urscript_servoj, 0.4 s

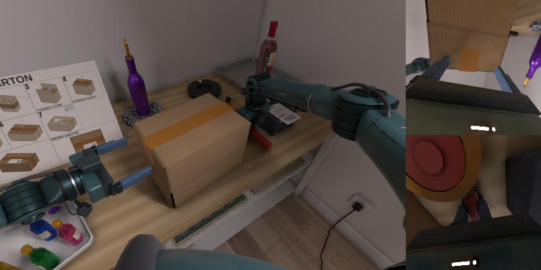R joints 75 33 -92 46 -93 74 -1, 596 -337 761, 0 -2 -100, 26 -97 2, 22. L joints 55 59 -85 116 33 3 25, 455 61 907, 47 -87 -18, 89 46 8, 104. Torso joints 349. Base. Head -15 44. Camera 109 -21 1281, 70 -19 -69, -26 -97 0
servoj([1.3109, 0.5713, -1.6113, 0.7981, -1.6265, 1.2992, -0.0185]) # right
rq_move(204) # right
servoj([0.9646, 1.0218, -1.4749, 2.0287, 0.5701, 0.0578, 0.4334]) # left
rq_move(15) # left
set_torso([0.349])
set_base([0.000, 0.000, 0.0000])
set_head([-0.2624, 0.7667])

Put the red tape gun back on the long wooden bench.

servoj([1.2978, 0.5688, -1.6033, 0.7832, -1.6142, 1.2857, -0.0364]) # right
rq_move(144) # right
servoj([1.1294, 0.9883, -1.7176, 1.9110, 0.4267, 0.2460, 0.6681]) # left
set_base([0.000, 0.000, 0.0002])
